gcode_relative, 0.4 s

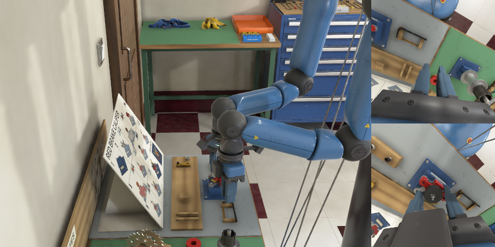R 409 -15 79, 0 0 -100, -76 65 0, 46. L 412 201 141, 0 0 -100, -24 97 0, 19. Base. Camera 556 1164 881, -2 -88 -47, -100 3 -1

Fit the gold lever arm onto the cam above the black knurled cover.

T1 G91 G1 X14.5 Y-18.9 Z31.3 A0.1 B-0.1 C17.9 S28.2
